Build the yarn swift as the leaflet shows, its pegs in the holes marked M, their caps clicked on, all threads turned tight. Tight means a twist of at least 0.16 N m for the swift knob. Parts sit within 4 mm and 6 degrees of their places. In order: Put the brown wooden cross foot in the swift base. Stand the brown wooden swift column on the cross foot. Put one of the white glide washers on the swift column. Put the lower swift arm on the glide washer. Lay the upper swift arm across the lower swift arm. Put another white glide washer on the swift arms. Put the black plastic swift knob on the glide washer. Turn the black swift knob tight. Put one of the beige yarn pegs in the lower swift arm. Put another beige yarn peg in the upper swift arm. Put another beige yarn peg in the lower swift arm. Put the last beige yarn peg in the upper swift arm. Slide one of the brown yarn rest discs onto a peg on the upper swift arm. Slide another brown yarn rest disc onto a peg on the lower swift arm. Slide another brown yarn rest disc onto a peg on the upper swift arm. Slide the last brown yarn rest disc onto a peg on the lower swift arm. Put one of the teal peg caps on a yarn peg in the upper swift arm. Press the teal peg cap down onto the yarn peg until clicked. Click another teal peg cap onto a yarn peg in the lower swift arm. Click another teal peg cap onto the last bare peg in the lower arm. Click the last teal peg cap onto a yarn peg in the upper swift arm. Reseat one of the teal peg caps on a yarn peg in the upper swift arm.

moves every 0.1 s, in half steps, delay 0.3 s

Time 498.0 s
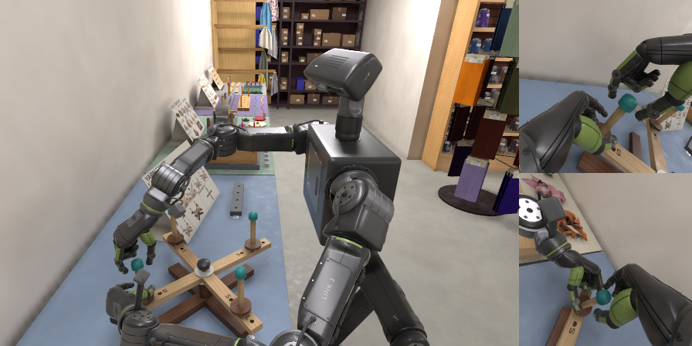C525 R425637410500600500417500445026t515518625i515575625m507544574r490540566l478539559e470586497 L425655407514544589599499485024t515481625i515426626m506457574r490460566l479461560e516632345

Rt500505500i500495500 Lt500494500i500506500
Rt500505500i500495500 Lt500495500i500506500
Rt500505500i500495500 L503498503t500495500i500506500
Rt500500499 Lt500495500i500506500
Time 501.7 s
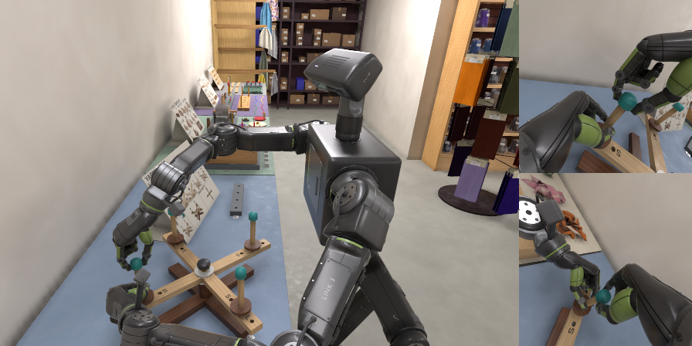C525 R425636410500600500417500445010t516530624i515565625m507545563r490543556l478542551e470585497 L425654408513543589599500485001t517466624i516444625m507455563r490457556l478458551e516632345

R503488501
L504508499
R503488503
R503488503 Lt501466483i506529484
R503486503 L503510501
hold
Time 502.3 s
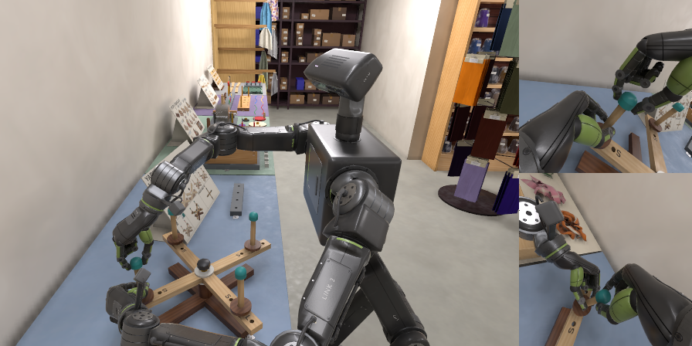C525 R425636410500600500417500445010t515530624i515565625m507545563r490543556l478542551e470585497 L425654408513543589599500485001t517466624i516444625m507455563r490457556l478458551e516632345

R503486501 L502512499
R501486502
R503484501
hold
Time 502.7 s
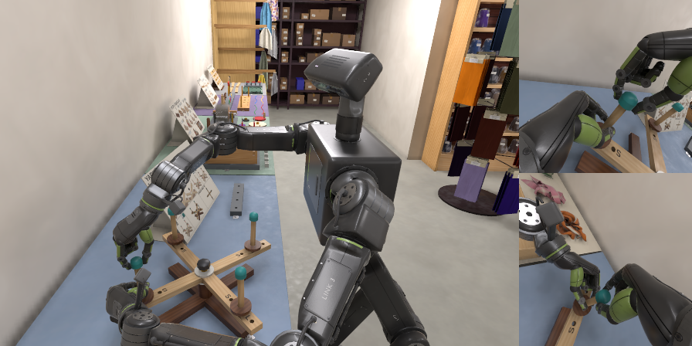C525 R425635410500600500417500445010t515530624i515565625m507545563r490543556l478542551e470585497 L425654408513543589599501485001t518466624i517444625m507455563r490457556l478458551e516632345

Rt502531487i506467485
Lt498470486i504524488
R501490504
hold
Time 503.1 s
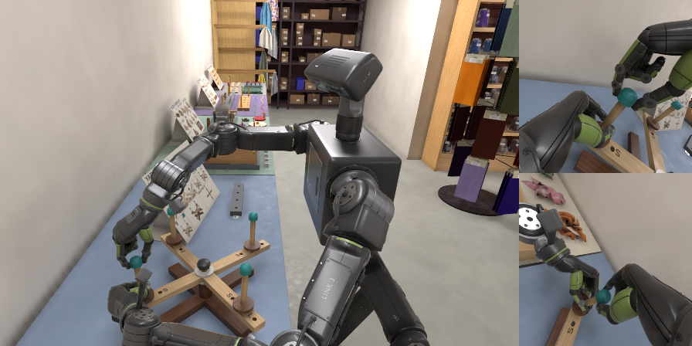C525 R425635410500600500417500445010t514530624i515566625m507545563r490543556l478542551e471585497 L425655409514543589599500484000t519463623i517448623m507455563r490457556l478458551e516632345

hold
hold
R501494504
R501500504 L499504492
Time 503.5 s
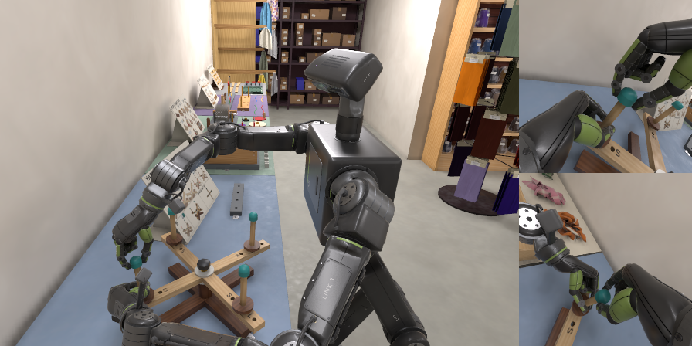C525 R425635410500600500417500445010t514530624i516566625m507545563r490543556l478542551e471585497 L425655409514543589599500484000t519463623i518449624m507455563r490457556l478458551e516632345

R503504503 L499502492
R504506505 L497498492t498469485i504524486
R504508505t504531487 L497496492
R503512508 L496494493
hold
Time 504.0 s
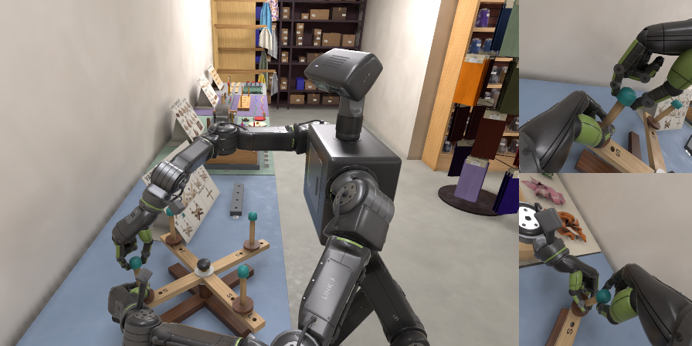C525 R425635409499600499417499445010t514530624i517566625m507545563r490543556l478542551e471585496 L426655409514544589599500485000t518462623i518449624m507455563r490457556l478458551e516632345

hold
hold
L503498501500500500500
Rt506531487
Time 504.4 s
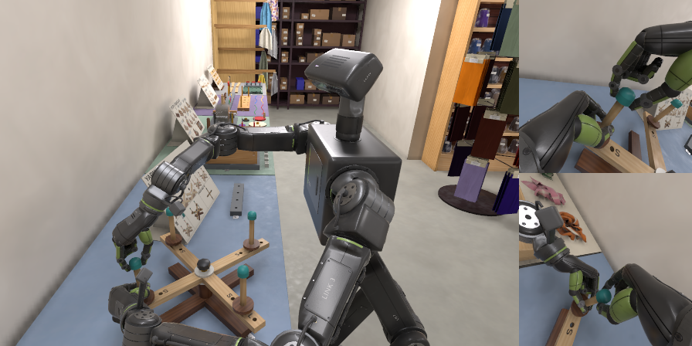C525 R425636409499600499417499444010t514531624i517566625m507545563r490543556l478542551e470586497 L426655409514544589599499484000t517462623i517449624m507455563r490457556l478458551e516632345

hold
R504504505
hold
L503498501500500500500
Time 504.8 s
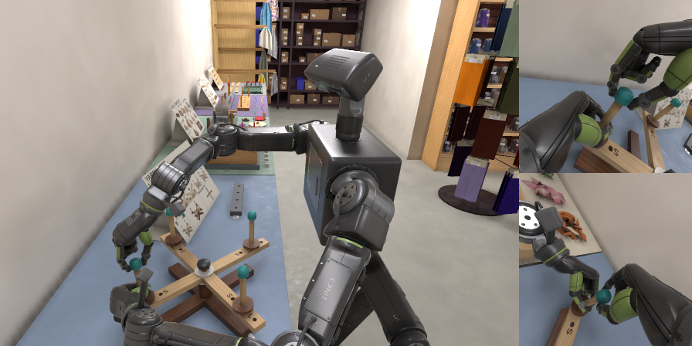C525 R425636409499600499417499444010t515530624i517566625m507545563r490543556l478542551e470586497 L426656409515544589599499484000t516460622i517450623m507455563r490457556l478458551e516632345

hold
Lt501473486i504522487
Lt504474486
L503498501t504475486i505522487
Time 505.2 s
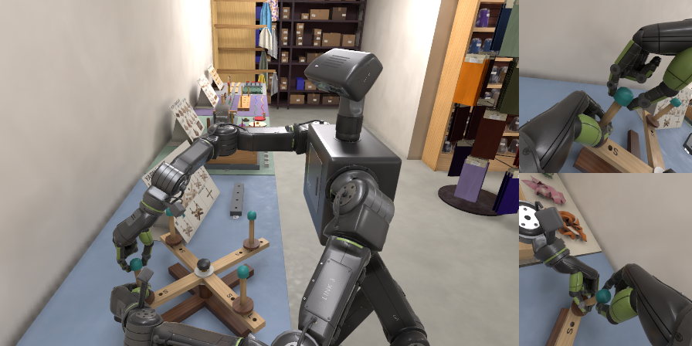C525 R425637409500600500417499444010t515530624i517566625m507545563r490543556l478542551e470586497 L427656410515544589599499484000t515459622i517450623m507455563r490457556l478458551e517632345

Li505521487
L501496502t503477487i505521488
Li505520489
Lt503480488i505517490
Lt501494495i502505497
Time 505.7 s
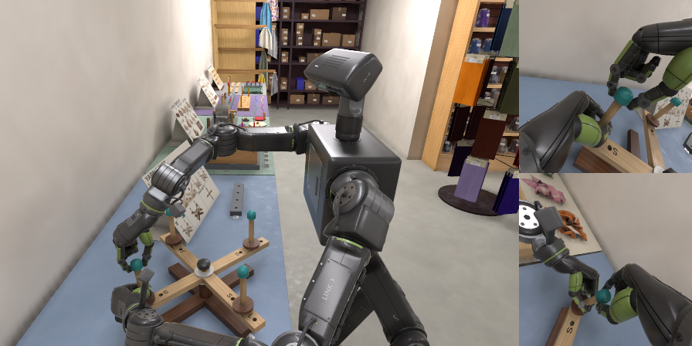C525 R425637410500600500417500445010t515530624i517566625m507545563r490543556l478542551e470586497 L427656410515544589599499484000t515458621i517450622m507455563r490457556l478458551e517633345

Lt499505499i500494501
Lt499508500i500492502
Lt499508500i499490502
Lt500510502i499488502m500501503r500501502l500501501
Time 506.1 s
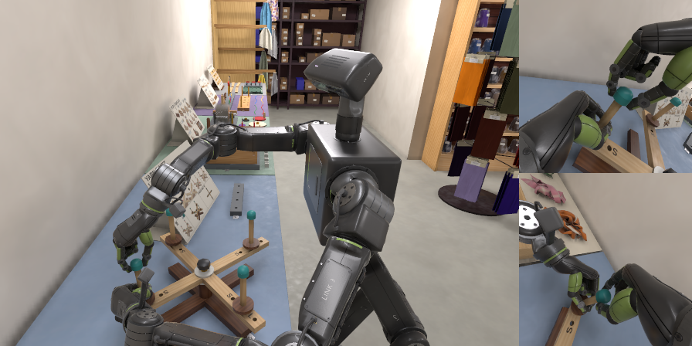C525 R425637410500600500417500445010t515530624i517565625m507545563r490543556l478542551e470586497 L427656410515544589599499484000t515461620i518449622m507455563r490457556l478458551e517633345

Lt500508503i498490502m500503504r500502506l501502505
Lt500506503m500502507r500501504l500502504
Li499497501m500500506r500503504l500500505
Lm500500503r500502504l500501504
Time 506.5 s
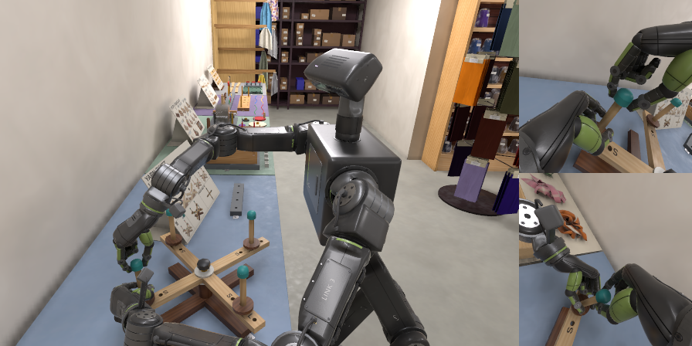C525 R425637410500600500417500445010t515530624i517565625m507545563r490543556l478542551e470586497 L426656410515544589599499484011t515472622i516435625m507457565r490458558l478459552e517633345

Rt506532487i505468485 Lm500500502l501501504
Lt501499501m499500502
Lr500500502
Lm500499502r500499501l500500501
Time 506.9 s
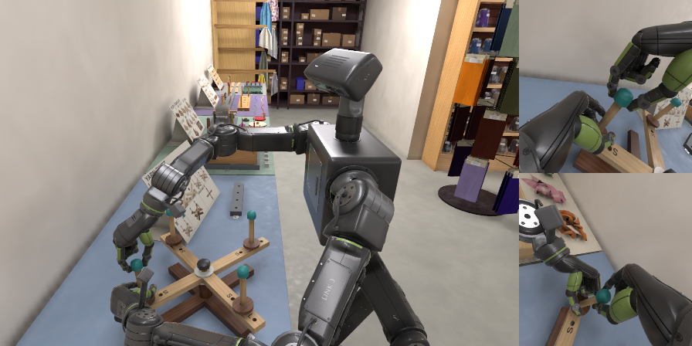C525 R425637410500600500417500445010t516530624i516565625m507545563r490543556l478542551e470586497 L426656410515544589599499484015t514475623i515432626m507458571r490461564l478461558e517633345

Rt501532487i506469486 Lm500499502r500499501
Lr500499501
hold
Rt499518494i503482494 L499496496496500501500
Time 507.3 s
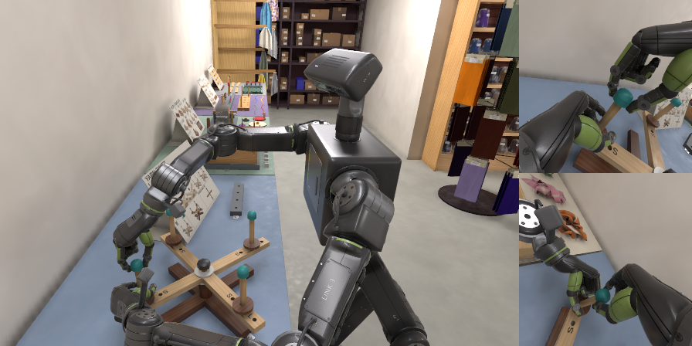C525 R425637410500600500417500445010t520530624i515565625m507545563r490543556l478542551e470586497 L426656410515544589599499484014t515474624i515432626m506457573r490460565l479461560e517633345

Rt500502500i500498500 L493494486491498503500
Rt500498500i500502500 L490494482487498505500t500499500
Rt501496500i500504500 L494498487485498505500
Rt499493500i500505500m500500502r500499502l500499501 L498500494483500506500
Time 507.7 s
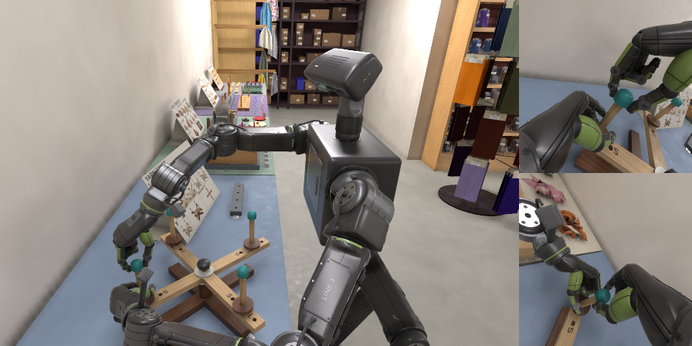C525 R425637410500600500417500445011t519529624i515566625m507545563r490543556l478542551e470586497 L426656408514547587599499484014t515474624i515432626m506457574r490460566l479461560e516632344

Rt497494500i500505500m500499506r500499504l500498504 L499502496484500503500
Rt497497500i500501500m500498507r500498507l501497504 L499502496484500503500
Rt497500500m499499507r500499506l501498505 L499502498484500503500
Rm499500505l501500503 L500502500488500502500
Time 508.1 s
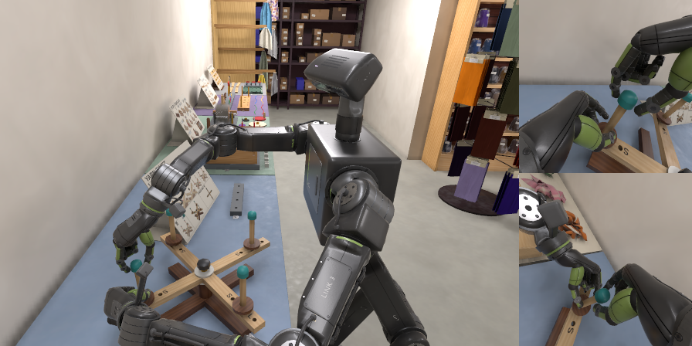C525 R425637410500600500417500445020t518523625i515571625m507544565r490542558l478541552e470586497 L424657406512557582599501485014t515473624i515432626m506457574r490460566l479461560e515629343

Rr500500502l500500503 L500500500494500502500
Rm500500502r500500502l500500503
Rr500500502l500500502
Rm500501501r500500502
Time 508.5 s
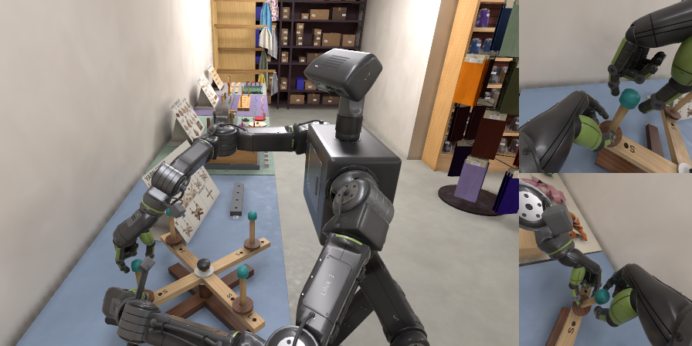C525 R425637410500600500417500445020t515523625i515571625m506543572r490541564l479539557e470586497 L423658405511563577599501485014t515473624i515432626m506457574r490460566l479461560e515627342

Rm500501501l501500501
hold
L504498505
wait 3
R503498501 L506502504t500497499i500503499
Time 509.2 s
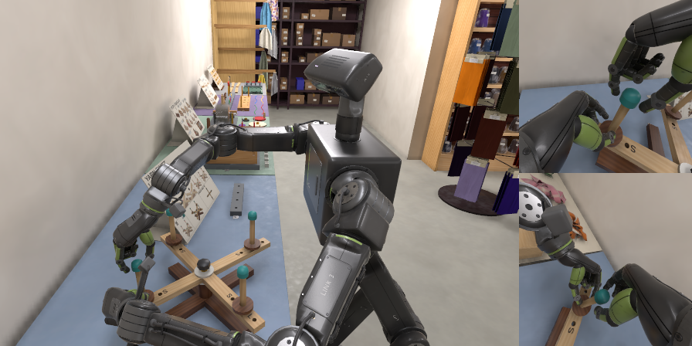C525 R425637410500600500417500445020t515523625i515571625m506544574r490540566l479539560e470586497 L424658405511563577599501485013t515473624i515432626m506457574r490460566l479461560e515627342

L509506508t501490498i501510498m500500498r500500498l500499498
R504498499 L510506509t500496499i500505499m500499500r499500500l501500500
L509504508t501489497i501510497m500500498r500500498l501500498
R503498501 L506504506t499504501i499495501m500500502r500500501l500500501
L506502504
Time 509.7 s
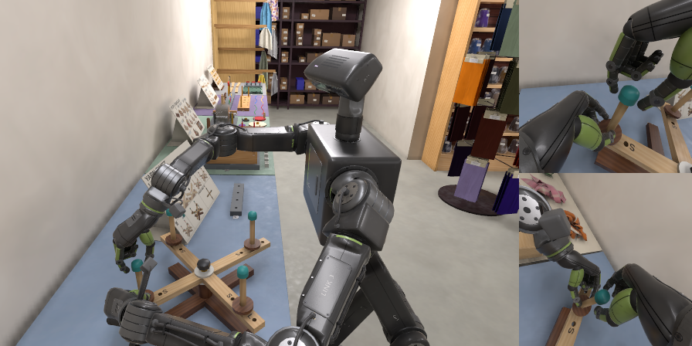C525 R425637409500600500417500445020t515523625i515571625m506544574r490540566l479539560e470586496 L425659406511563577599501485006t516468623i516438625m506457573r490460565l478461559e516628342

L504500505t499503501i499498501m500500501
R503498501 Lt500497499i500504499m500500498r500500498l500500498
Lt500498499i500504499m500500497r500500497
Lt500498500m500500497
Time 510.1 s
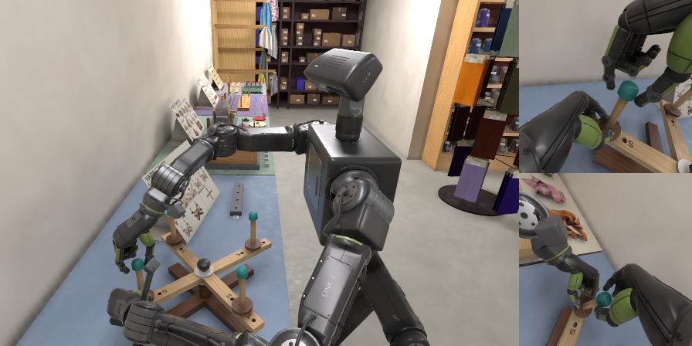C525 R425637409500600500417500445020t515523625i515571625m506544574r490540566l479539560e471586496 L425660406511563577599501485008t515469624i515435625m506457574r490460566l478461559e516628342

Lm500500497r500500497l501499498
L503498503i500502500m500500497r500499498l501499498
Rt500502500i500499500 Li500501500
R503498503t500506500i500495500
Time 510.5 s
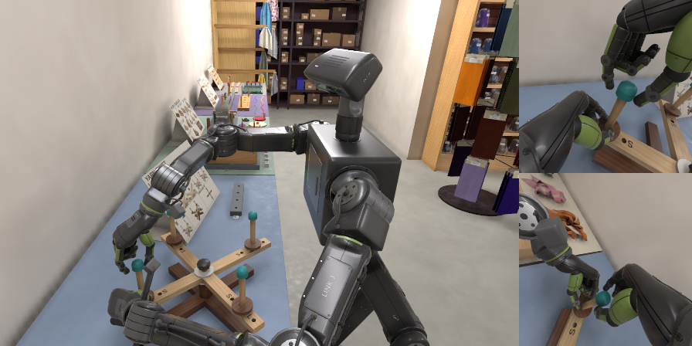C525 R425637409500600500417500445020t515523625i515571625m506544574r490540566l479539560e471586496 L425660406511563577599501485005t516467623i515438625m506456571r490460563l478461557e516628342

R504498505 Lt500501500m500500501r500500501
Rt500506500i500495500 Ll500501501
Rt499500500i500495500 Li500501500m500500502r500500502
Rt500507498i501493498 Ll500501502
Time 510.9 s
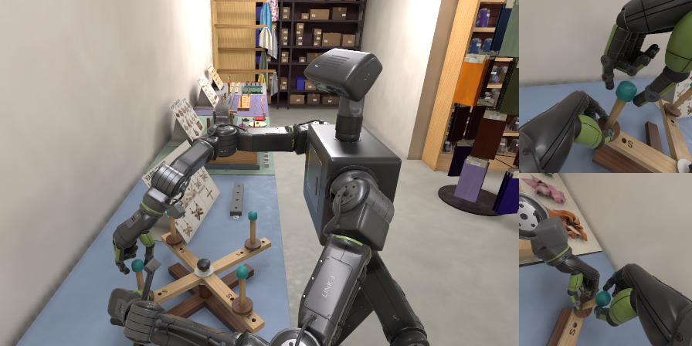C525 R425637409500600500417500445016t515526625i515569626m506544574r490540566l479539560e471586496 L425660406511563577599501485005t516467624i515438625m506456569r490459561l479460555e516628342

Rt502519494i503482494m500500498r500500497l500500498 Lt499501500m500500502
Rt503531488i504474489m500500497 Li500501500r500500501
Rt504532487i505472488m500500497r500500497l501500497 Li500500499
Rt503531488i505471488m500500497r500500497l501500497 Li500499500l500500501
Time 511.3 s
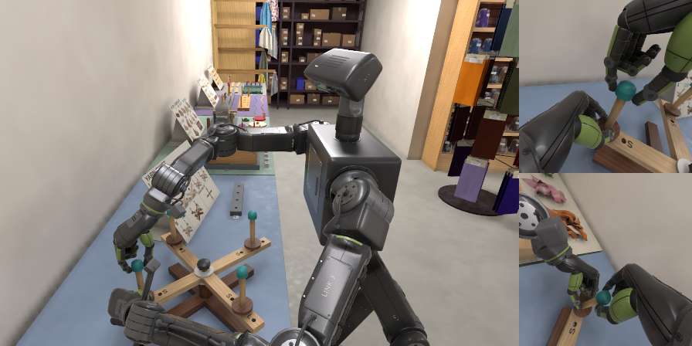C525 R425637409500600500417500445012t515527625i515565625m506544574r490540566l479539560e470586496 L425660406511563577599501485005t516467624i515438625m507456571r490459563l479461557e516628342

Rm500500497r500500497 Lm500500501
Rm500500497r500500497l500500498 Lt499502500r500500501
Rm500500497r500500497l500500498
hold
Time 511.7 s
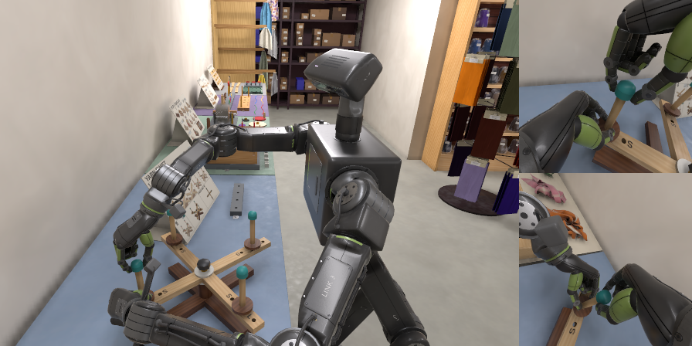C525 R425638409500600500417500445010t515529624i517565625m506544570r490540562l479539556e470586496 L425660407511563577599501485006t516468624i515437625m507456572r490459564l479461558e516628342

Rt508530488m500500497r500501497l500501498
Lt499500501i500501500
Rt510530488m500500497l500501498 Lt499499500i500502499m500500499r500500499l501500499
R501494504 L503500501m500500498r500500498
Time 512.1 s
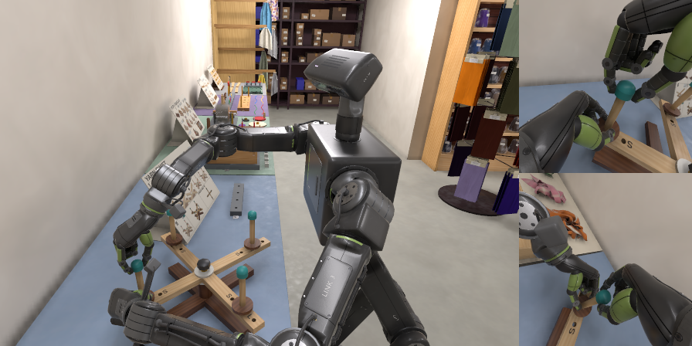C525 R425638409500600500417500445009t511530624i520564625m506544567r490540559l479539554e470586496 L426660407511563577599501485007t516469623i515437625m507456573r490459565l478461558e516628342

Rt510531487i500471487m500501498r499501499l500501499 Lt499499500i500502500l500499498
L503502503i500501500
R503492503 Lt499498500i500503500
Rt507531487i503472488r500502499 L503504503t499499500i500502500m500500499
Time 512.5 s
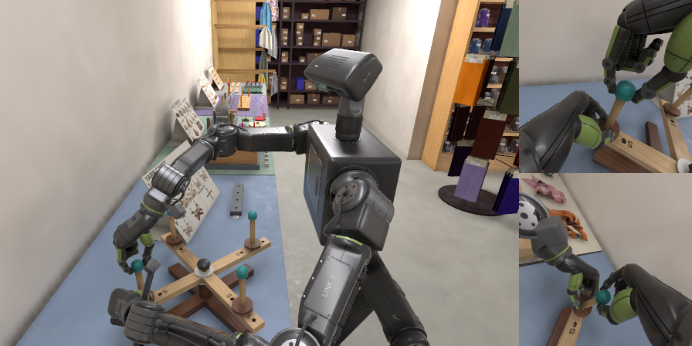C525 R425637409500600500417500445010t514529624i520564625m506544564r490541557l479541552e470586497 L425660406511563577599501485006t516468624i516438625m507456571r490459563l479461558e516628342

R503490501 Lt499500500i500501500
L503506503
R503490501 Lm500500501l501501501
Rt501531488i505473489 Lt498501500i499499500r500500501
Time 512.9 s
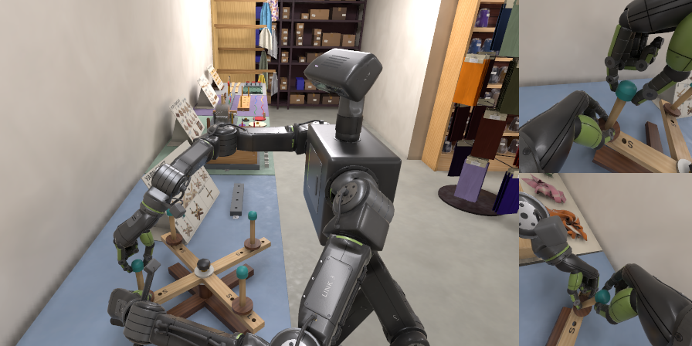C525 R425637410500600500417500445011t519529624i515564625m506545563r490543556l478541551e470586497 L425661406511563577599502485005t516467624i516439625m507456570r490459563l478460557e516628342

hold
Lm499500501
Ri505471488 L505506502497500499500l500500501
Lm500500501
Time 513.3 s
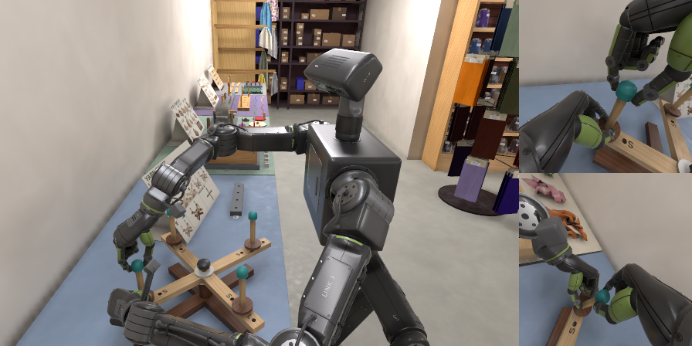C525 R425637409500600500417500445011t520529624i515565625m506545563r490543556l478541551e470586497 L425660406511563577599502485005t517468624i516439625m507456571r491459563l479461557e516628342

R503494501 Lm500500501r500500501
R503496501 L503504503
R503500501t500530488 L503502503
R501500504 L503500503
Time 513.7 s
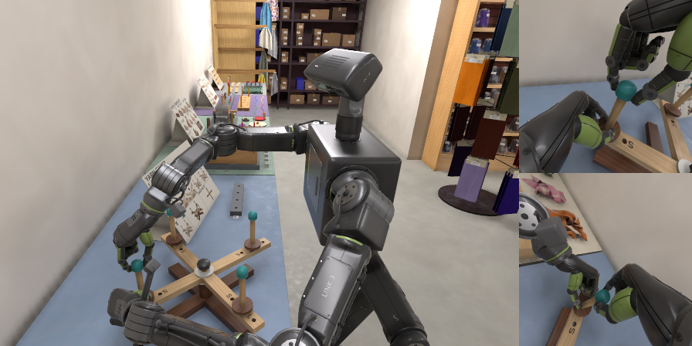C525 R425637409500600500417500445010t519529624i515565625m506545563r490543556l478541551e470586497 L425660406511563577599502485005t517468624i516439625m506457572r491459564l479461558e516628342

R501500504
hold
L503498503
hold
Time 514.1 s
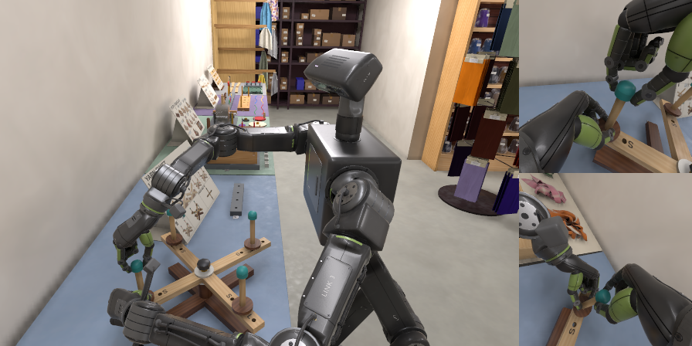C525 R425638409500600500417500445010t519530624i515565625m506545563r490543556l478541551e470586497 L425661406511564576599501485005t516468624i515438625m506457572r491459565l479461558e516628342

Rt500524491i505476491 L503498503m500500501
Rt500510498i502491498
Rt500499500i500501500
Rt500497500i498503500 Lt499502500i500499500
Rt501496500i499505500
Rt499492499i499507499m500499505r500500503l501498502
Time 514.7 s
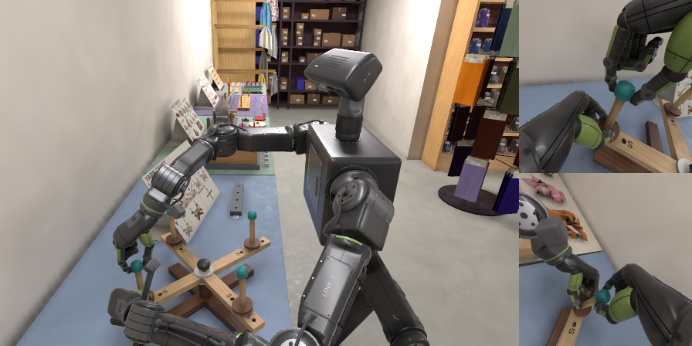C525 R425638409500600500417500445012t518528625i517566626m506545563r490543556l478541551e470586496 L425661406511564576599501485006t516468624i515438625m506457573r491459565l479461558e516628342

Rt498494500i500505500m500498507r500498506l500498505
Rt497497500i500502500m500499508r500496505l500498505
R503498503m500500506r500498505
Ri500499500m500500504r500501503
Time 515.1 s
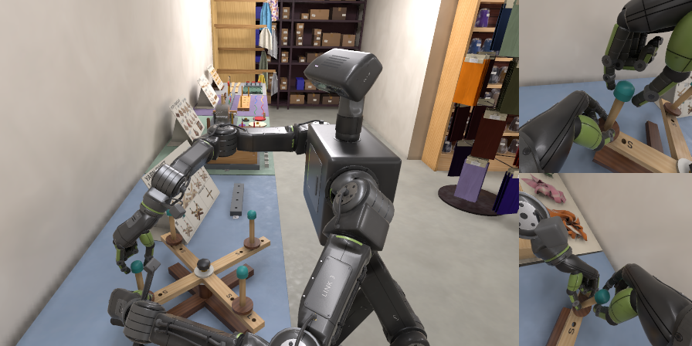C525 R425638409500600500417500445021t518522624i515572625m506544565r490543557l479540552e470586496 L425661406511564576599501485007t515469624i515437625m506457573r491459565l479461558e516628342

Rr500501503l501500502
R503492503m500500502r500500502
R503486503
R503476501r500499501l500500502
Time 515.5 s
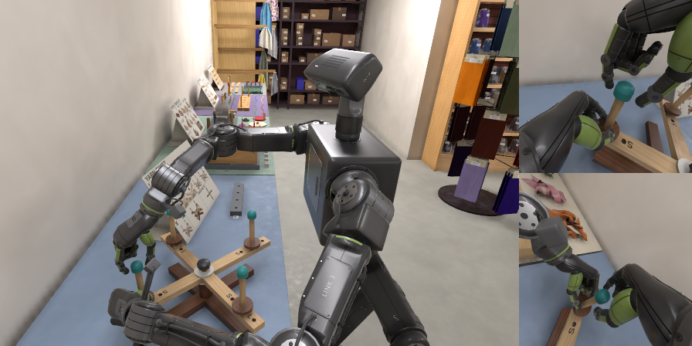C525 R425638409500600500417500445022t515521625i515573625m506543573r490541563l478539557e470586497 L425661406511564576599501485008t515469624i515437625m506457573r491459565l479461558e516628342

R503470501
R503464501
R503464503
R503472503
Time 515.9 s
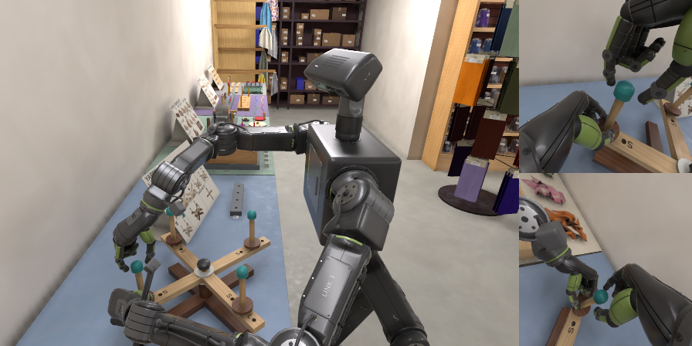C525 R425634409500600500417500445022t515521625i515573625m506543574r490540565l479539559e471584497 L425661406511564576599501485008t515469624i515437625m506457573r491459565l479461558e516628342

R503480503
hold
hold
hold
